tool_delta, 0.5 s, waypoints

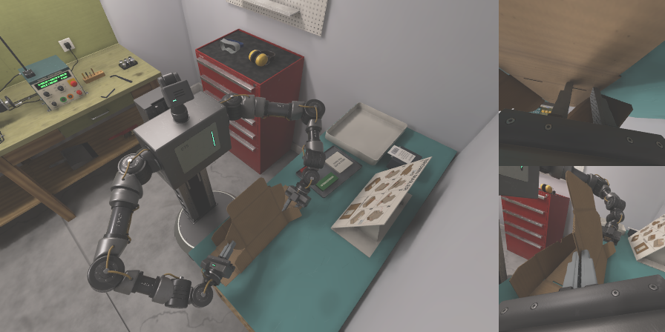R -102 964 369, 45 7 89, 80 -48 -37, 2. L 142 1080 561, -50 70 -52, 72 -1 -70, 30. Base. Camera 1098, -3 79 62, 100 3 0

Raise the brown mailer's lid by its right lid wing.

R481566478468506550498 L504513507500502499548 B500500500
